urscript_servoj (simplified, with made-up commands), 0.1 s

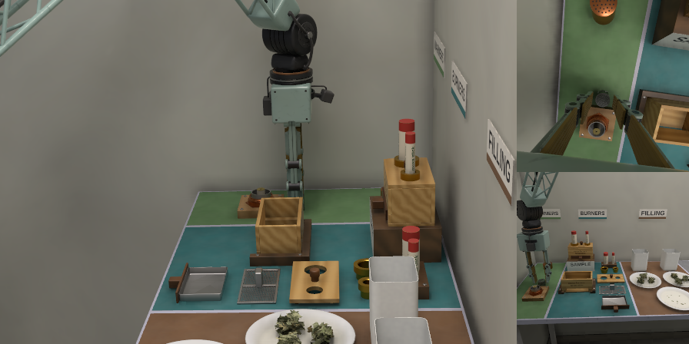R joints 37 57 81 0 42 -127, 765 -544 51, 0 0 -100, -100 0 0, 52. Torso joints 162. Camera -986 -636 706, 94 9 -33, 8 -100 -5
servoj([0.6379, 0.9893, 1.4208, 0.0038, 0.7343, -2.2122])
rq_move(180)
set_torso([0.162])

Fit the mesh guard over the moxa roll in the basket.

servoj([0.6375, 0.9900, 1.4193, 0.0040, 0.7352, -2.2119])
rq_move(207)
